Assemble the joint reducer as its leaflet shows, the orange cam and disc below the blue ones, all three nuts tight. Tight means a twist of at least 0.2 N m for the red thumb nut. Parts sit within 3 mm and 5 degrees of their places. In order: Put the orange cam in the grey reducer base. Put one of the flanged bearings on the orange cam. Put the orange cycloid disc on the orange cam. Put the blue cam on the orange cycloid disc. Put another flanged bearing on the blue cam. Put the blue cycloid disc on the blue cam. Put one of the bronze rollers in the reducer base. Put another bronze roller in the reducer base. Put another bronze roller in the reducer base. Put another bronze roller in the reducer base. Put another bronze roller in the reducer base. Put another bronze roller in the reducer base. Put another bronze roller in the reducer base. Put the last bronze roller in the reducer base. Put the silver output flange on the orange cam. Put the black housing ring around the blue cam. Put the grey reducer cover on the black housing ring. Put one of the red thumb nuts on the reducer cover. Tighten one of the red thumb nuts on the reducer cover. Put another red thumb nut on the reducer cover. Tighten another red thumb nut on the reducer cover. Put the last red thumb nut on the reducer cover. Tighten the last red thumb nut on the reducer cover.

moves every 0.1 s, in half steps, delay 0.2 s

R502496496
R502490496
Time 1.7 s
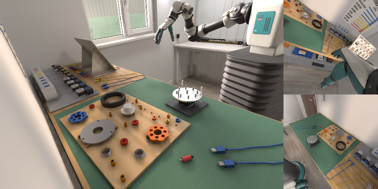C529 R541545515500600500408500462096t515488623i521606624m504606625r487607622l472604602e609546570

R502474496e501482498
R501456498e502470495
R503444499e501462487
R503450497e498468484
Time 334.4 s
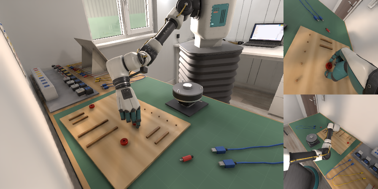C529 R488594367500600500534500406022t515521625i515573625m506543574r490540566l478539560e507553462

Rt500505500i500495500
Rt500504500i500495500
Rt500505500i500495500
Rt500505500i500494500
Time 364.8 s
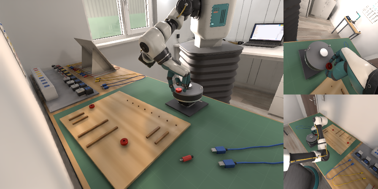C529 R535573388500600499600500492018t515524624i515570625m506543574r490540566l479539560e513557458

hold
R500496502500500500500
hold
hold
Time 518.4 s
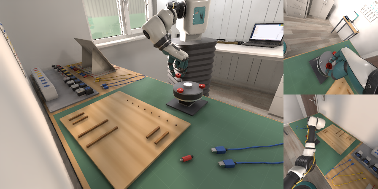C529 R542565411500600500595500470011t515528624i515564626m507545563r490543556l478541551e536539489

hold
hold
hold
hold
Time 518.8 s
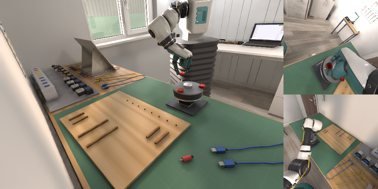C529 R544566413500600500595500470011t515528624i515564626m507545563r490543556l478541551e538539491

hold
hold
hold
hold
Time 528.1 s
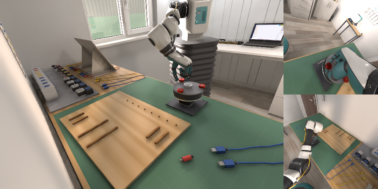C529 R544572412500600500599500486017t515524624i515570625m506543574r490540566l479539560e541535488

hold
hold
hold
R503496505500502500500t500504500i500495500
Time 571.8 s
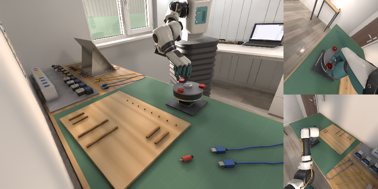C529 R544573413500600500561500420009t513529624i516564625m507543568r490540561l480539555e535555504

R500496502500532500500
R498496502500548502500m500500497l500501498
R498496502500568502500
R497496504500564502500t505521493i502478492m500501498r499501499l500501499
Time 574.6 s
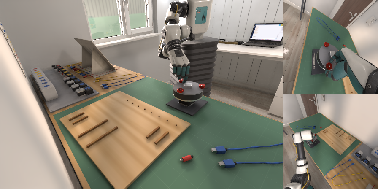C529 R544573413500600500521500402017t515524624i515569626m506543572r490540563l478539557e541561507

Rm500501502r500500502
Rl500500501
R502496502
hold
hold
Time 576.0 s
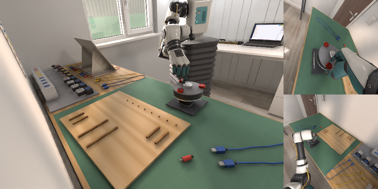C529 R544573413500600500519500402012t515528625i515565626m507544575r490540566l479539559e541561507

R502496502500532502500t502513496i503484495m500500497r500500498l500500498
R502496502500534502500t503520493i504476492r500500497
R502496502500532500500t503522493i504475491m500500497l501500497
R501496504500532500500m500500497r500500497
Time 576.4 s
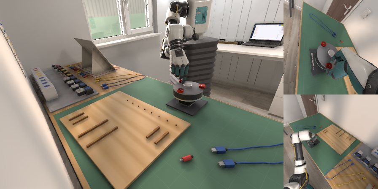C529 R544573413500600500500500400009t514530624i516564625m507544572r490540564l479539558e546563507

R501496504500534502500t506522492m500500497r500500497l501501497
R501496504500534502500m500500497
R499496504500534502500t508522492i503477491m500500497r500500497l500500498
R499496504500532500500t509522493m500500497l500500498
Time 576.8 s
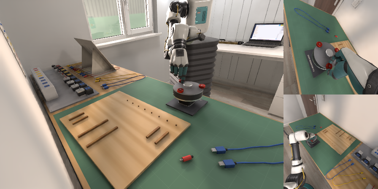C529 R544573412500600500477500403009t510530624i516563625m507544569r490540561l479540555e552564506

R499494504500522500500t510522493m500500497r500501497l500500498
hold
Rt511523493i504478492m500500497l500501498
Rm500501498r499501499
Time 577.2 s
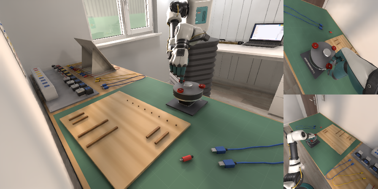C529 R544573412500600500463500407009t510530624i515563625m507544565r491541558l479540552e556564505

hold
R501496504
Rt511522492m500500499r500501499l500501499
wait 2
R501496504500510500500t511526490i503473489r500501499
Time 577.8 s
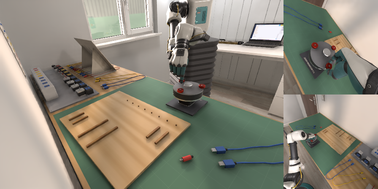C529 R544573413500600500463500407009t512530624i517564626m507545563r490542556l478542551e556564505

R501496504500522500500t512527489i504472488
R504496503502528500500
R506496501502530500500i500471487
R502496502502530502500t512527489i504473488
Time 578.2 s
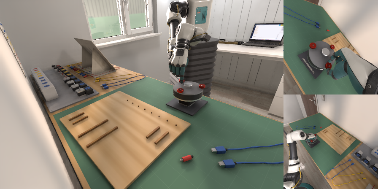C529 R544573413500600500452500412009t513530624i516564626m507545562r490543556l478542550e558563505

R501496504500528502500t512528489i505474489
R501494506500528500500
R501496504500528500500
R506496499498518500500
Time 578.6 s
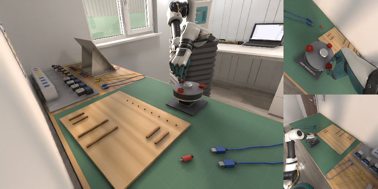C529 R543573413499600501436500423009t515530624i515563625m507545562r490543556l478542550e562562503

hold
R509496498500502500500
hold
hold
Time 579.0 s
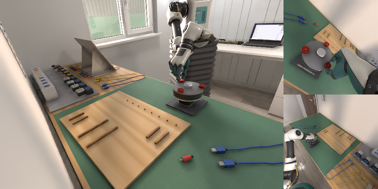C529 R543573413499600500430500429009t515530624i515563625m507545562r490543556l478542550e564561502

R502496500500500500500
hold
R504496501
hold
Rt508523492i504478492
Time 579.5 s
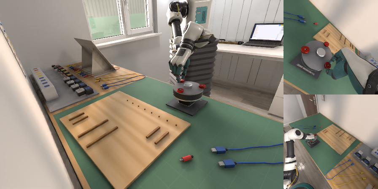C529 R543573414499600501429500429009t516530624i516563625m507545562r490543556l478542550e564561502

R507496497t503510497i501490497
R511496496498500498500t500499500i499501500
Rt500497500i499503500
R509496498t501496500i500504500
Rt501495500i500505500m500499504r500498504l501498502
Rm500499506r500499503l501498505
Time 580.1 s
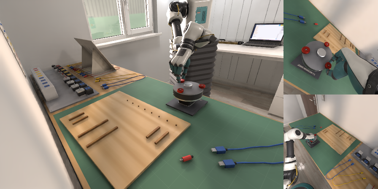C529 R544573413500600500429500429013t515528624i515566626m507545562r490543556l478542550e565561502

Rt500498500r500498507
Rm499500506r500500504l499501504
Ri500499500m499500506r500499503l500499504
Ri500499500r500500502l500499504
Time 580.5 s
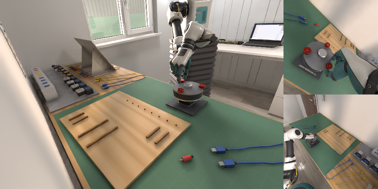C529 R544573413500600500429500429019t515524624i515571626m507544569r490541562l479540555e564561502

Rr500500502l501499503
Rm500500502r500500502
Rr500500502
Rm500500501
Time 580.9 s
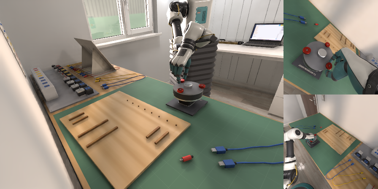C529 R544573413500600500429500429018t515524624i515570626m506543574r490541565l479539559e564561502

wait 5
Rt500504501i500494500
R502496500
Rt500504500i500494500
R502496502500502500500t500506500i500498500
R502496502500510500500
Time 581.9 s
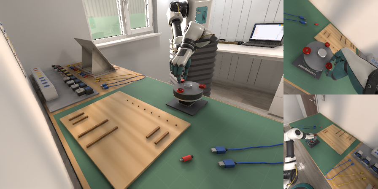C529 R544573412500600500429500429013t515527625i515566626m506543574r490541565l479539559e564561502

R502496502500522500500t500506499i501492498
R502496502500528500500t501516495i503481494m500500497r500500498l500500498
R502496502500528500500t503525490i505472489r500500497
R502496502500528502500t504527489i505471488m500500497l501500497
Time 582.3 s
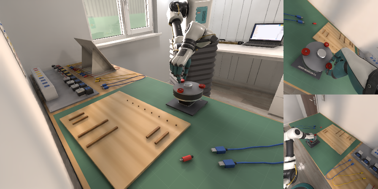C529 R544573413500600500423500437010t515529625i515565626m506543574r490541565l479539559e566559500

R502494502500528502500t505528489i506471488m500500497r500500497
R501494504500530500500m500500497r500500497l501501497
R501494504500530500500m500500497
R501494504500530500500t508529489m500500497r500500497l500500498
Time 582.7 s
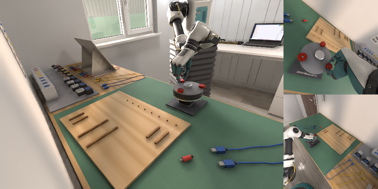C529 R544573412500600500410500456009t511530624i515563625m506544570r490541561l479539556e569557498

R503494505500528500500t510529489m500500497l500500498
R503494507500522500500i505472488m500500497r500501497l500500498
R503496507500514500500
R503494507500510500500t513529489m500500497l500501498
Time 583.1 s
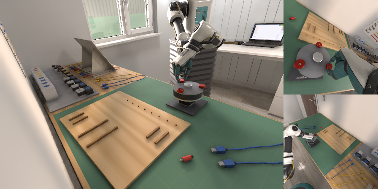C529 R544573412500600500404500473008t509530624i515562625m506544566r491541558l479540553e571553495

R503494505500510500500t513529489m500501498r499501499
R504496503500510500500
R504496503502510500500
Rt514529489m500501499r500501499l500501500
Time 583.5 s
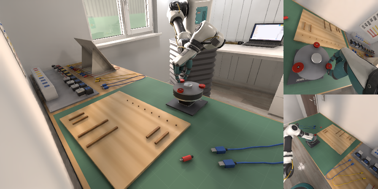C529 R544573412499600500402499479008t509530624i518562626m506544563r490542557l478541551e571552494

hold
Rt516529488
hold
hold
Rt517529488
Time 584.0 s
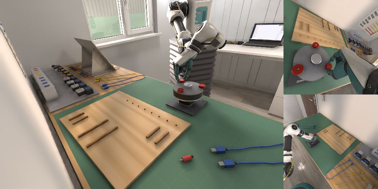C529 R544573413499600501402499481009t511530624i519563626m506545562r490543556l478542551e572551493

hold
Rt518529488
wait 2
Rt510516496i500484495
R502496502498500500500t499500500i500499500
Rt500498500i500502500
Rt500496500i500504500
Rt502493500i499507500m500499503r500499502l500499501
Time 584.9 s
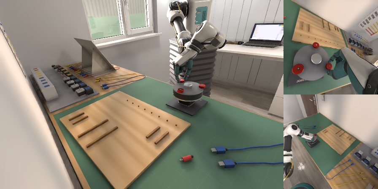C529 R544573412500600500402499481012t509528624i519564626m506545562r490543556l478542551e572552494

Rt504494500i499506499m500498507r500497503l500500503
Rt504497500i497503499m500498507r500498506l501498505
Rt503500500i497500499m500499507r500499504l500499503
Ri498499500m500500505r500500503l501498504
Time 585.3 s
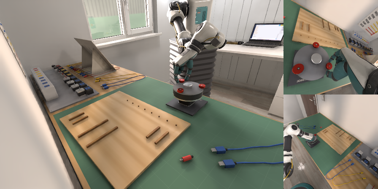C529 R544573412500600500402500481020t513522624i517571625m506543568r490540559l478541554e572551494

R502488502500492500500t501495500i499506500r500500502
R502476502500478500500m500500502r500500502l501499503
R502468502500468500500i500505500r500500502
R501466504500464500500m500500501r500500502l500500502
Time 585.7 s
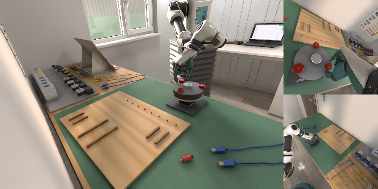C529 R544571412500600500403500475025t515519624i515575625m506543573r490540563l479539558e571552494

R502464502500464500500r500500502
R502464502500464500500
R502466502500464500500r500500501
R502466502500464500500
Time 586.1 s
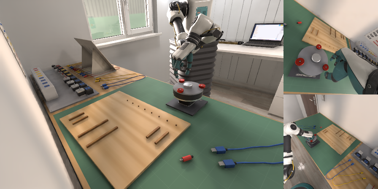C529 R544565412500600500413500451027t515518624i515576625m506543574r490540565l479539560e569554496

R502470502500472500500
R502482502500486500500
R502492502
hold
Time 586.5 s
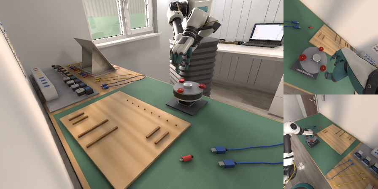C529 R544560413500600500424500435027t515517624i515576625m506543574r490540566l479539560e566555496

hold
R502480513t500488500i500512500
R501462523t500485500i500514500
R500444531
R501438535t500494500
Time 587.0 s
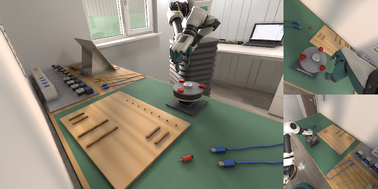C529 R544557414500600500424500435041t515509624i515586626m506543574r490540566l479539560e566555496

R501440535
R500446531
R499454524
R500466520
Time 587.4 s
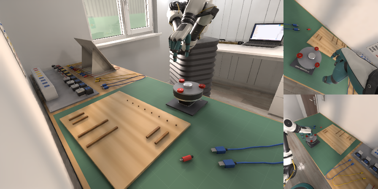C529 R543544421500600500424500435049t515503624i515590625m506543574r490540566l479539560e566552494

R502480513
hold
hold
hold
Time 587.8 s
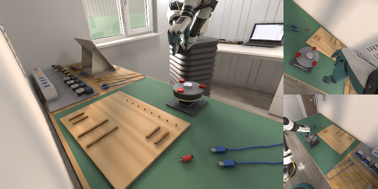C529 R543541423500600500424500435049t515503624i515590625m506543574r490540566l479539560e566551493

hold
hold
hold
hold
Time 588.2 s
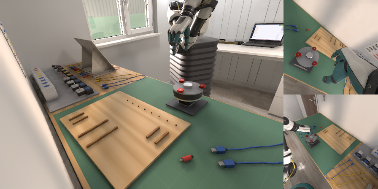C529 R543542423500600500424500435049t515503624i515590625m506543574r490540566l479539560e566551493

hold
hold
hold
hold
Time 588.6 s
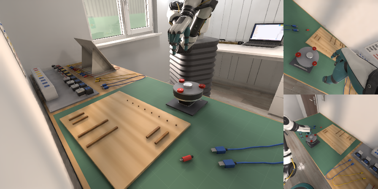C529 R543542423500600500424500435049t515503624i515590625m506543574r490540566l479539560e566551493

done
